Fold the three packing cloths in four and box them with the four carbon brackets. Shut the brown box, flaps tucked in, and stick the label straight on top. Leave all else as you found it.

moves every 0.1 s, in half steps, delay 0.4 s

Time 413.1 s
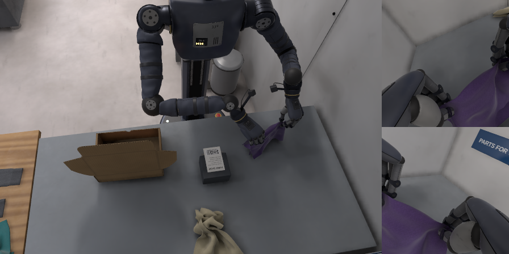C561 R581763385538593497557474422000t518547621i518560627m503551624r488547622l472550609e468735407 L610764403483598491461502592000t515463624i521449626m502449625r488453622l473451610e628751500

R495466478497518501500e514488494 L501468458498518504500
R494468475499518502500e514486494 L501468456496516503500
R494472477500516500500e514488494 L501472461496514503500
R495476482500514500500 L501476467498512504500
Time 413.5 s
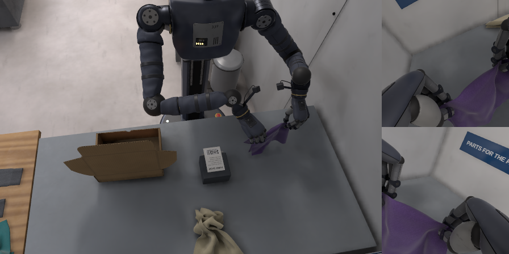C561 R580756382537593493550474417000t518547621i518560627m503551624r488547622l472550609e470732405 L611756397480598491468502595000t515463624i521449626m502449625r488453622l473451610e633748491

R496482485499510502500 L501482476499508502500
R498486490497508501500 L502486483499506502500
R498494495 L500494491
hold
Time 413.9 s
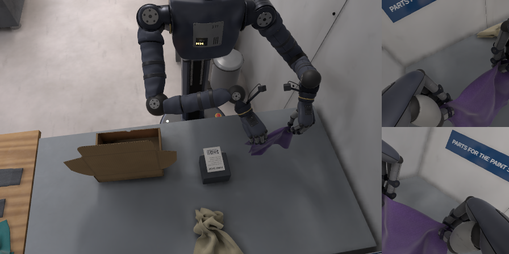C561 R579748376535593487537474411000t518547621i518560627m503551624r488547622l472550609e473729404 L611748387476597493481503598000t515463624i521449626m502449625r488453622l473451610e635745480

hold
hold
hold
hold
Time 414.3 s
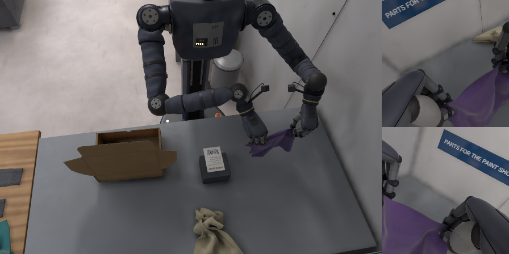C561 R579745374534593484532473409000t518547621i518560627m503551624r488547622l472550609e475728403 L611746383475597494486503599000t515463624i521449626m502449625r488453622l473451610e636743475

hold
L500498500
hold
hold
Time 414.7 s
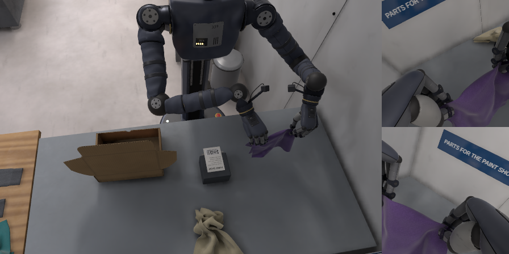C561 R578745374534593484532473409000t518547621i518560627m503551624r488547622l472550609e475728403 L611746383475597494486503599000t515463624i521449626m502449625r488453622l473451610e636743475

hold
hold
hold
hold
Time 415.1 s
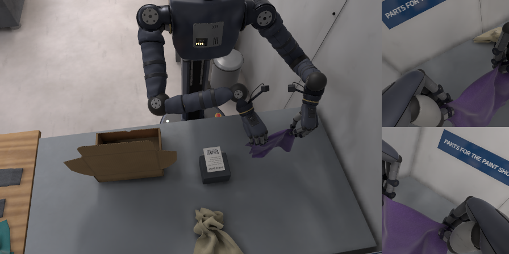C561 R578745374534593484532473409000t518547621i518560627m503551624r488547622l472550609e475728403 L611745383475597494486503599000t515463624i521449626m502449625r488453622l473451610e636743475

hold
R500492500 L500494500t503471487i498518492m502507496r500497500l499497500
R499486497 L501486498t501490496i500501499m501493500r499486502l498491501
R500476496 L500476496t500514500i500482500m500477501r499476502l498477501
R501470494 L499470493t499523501i500476500m501474501r499473499l500474500
R501462494 L499464493t499525501i499476499m501480500r501480499l501482499
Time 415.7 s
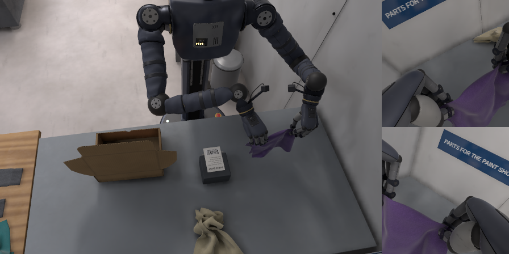C561 R578745374534593484532473409000t518547621i518560627m503551624r488547622l472550609e475728403 L611745383475597494486503599000t515463624i521449626m502449625r488453622l473451610e636743475

R500460491 L501458494t500513500i500487499m501492499r501491498l501492499
R500458491e503474488 L505456494t500503499l501495499
R498460490e503472488 L509456495r500500499
R499462488 L512456497t500499500
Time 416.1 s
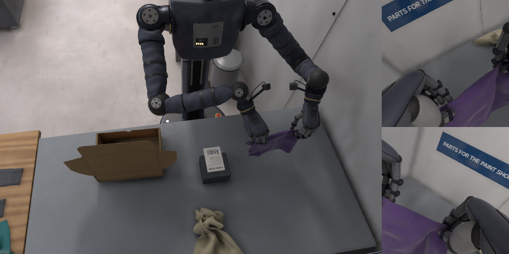C561 R579741373534593484532473409000t518547621i518560627m503551624r488547622l472550609e476726402 L611741382475597494486503599025t515472624i521435626m503430626r486431624l471431611e637742472

R500462487 L514458498
R498462486 L514462498
R497460483 L514466498
R497464483499496502500 L514474498498498504500
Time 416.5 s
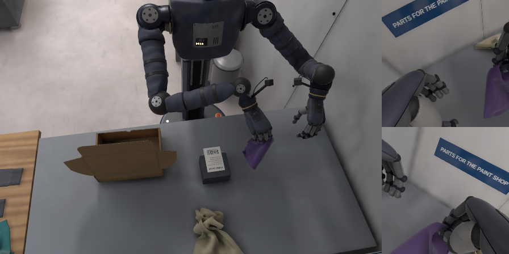C561 R579733371534593484532473409000t518547621i518560627m503551624r488547622l472550609e477721400 L612733381475597494486503599048t515484624i521422625m504422625r487422622l472422610e639737467

R499468484498492504500 L514480498498494508500
R501472485495486506500 L513486500496492513500
R503478486493482510500 L513490502494490517500
R502486492495488506500 L506496501497492512500
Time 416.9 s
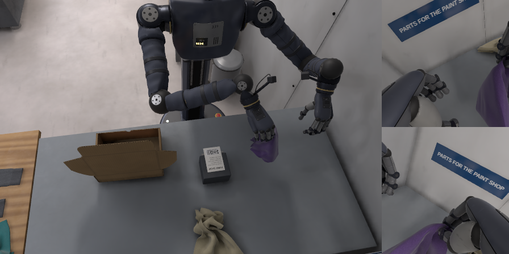C561 R578724368534593484532473409000t518547621i518560627m503551624r488547622l472550609e478716398 L615724380475597494486503599047t515484624i521422625m504422625r487422621l472420609e641733463

L502500501
hold
hold
hold
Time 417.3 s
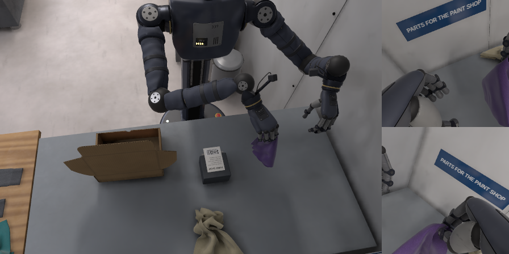C561 R578719365531594484540472413000t518547621i518560627m503551624r488547622l472550609e478711396 L618721380468594490481504598047t515484624i521422625m504422625r487422621l472420609e640733464

hold
hold
hold
hold
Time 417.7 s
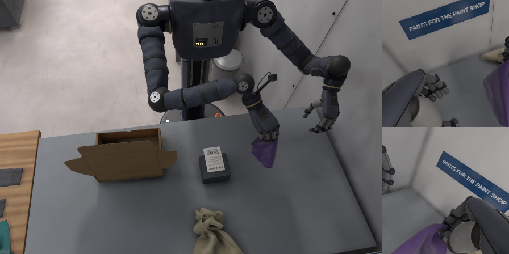C561 R578718364530594484544472415000t518547621i518560627m503551624r488547622l472550609e478711396 L618721380465593489479504598047t515484624i521422625m504422625r487422621l472420609e640734465

hold
hold
hold
hold
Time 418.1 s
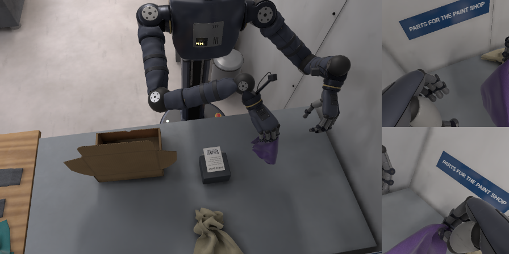C561 R578718364530594484544472415000t518547621i518560627m503551624r488547622l472550609e478711396 L618721380465593489479504598047t515484624i521422625m504422625r487422621l472420609e640734465

hold
hold
hold
hold
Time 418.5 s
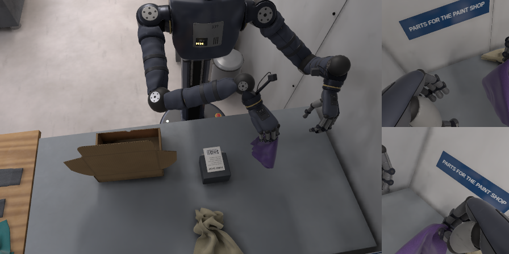C561 R578718364530594484544472415000t518547621i518560627m503551624r488547622l472550609e478711396 L618721380465593489479504598047t515484624i521422625m504422625r487422621l472420609e640734465

hold
hold
hold
hold
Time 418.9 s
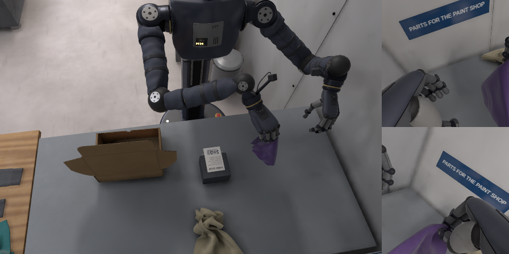C561 R578718364530594484544472415000t518547621i518560627m503551624r488547622l472550609e478711396 L618721380465593489479504598047t515484624i521422625m504422625r487422621l472420609e640734465

hold
hold
hold
hold
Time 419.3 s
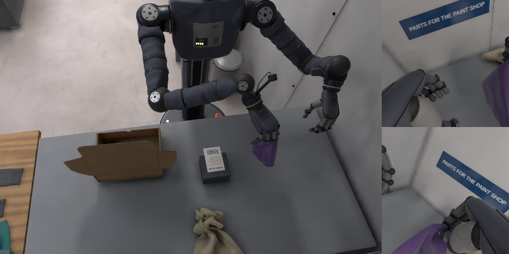C561 R578718364530594484544472415000t518547621i518560627m503551624r488547622l472550609e478711396 L618721380465593489479504598047t515484624i521422625m504422625r487422621l472420609e640734465

hold
hold
hold
hold
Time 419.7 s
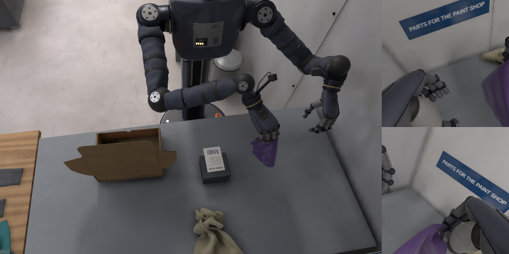C561 R578718364530594484544472415000t518547621i518560627m503551624r488547622l472550609e478711396 L618721380465593489479504598047t515484624i521422625m504422625r487422621l472420609e640734465

hold
hold
hold
hold
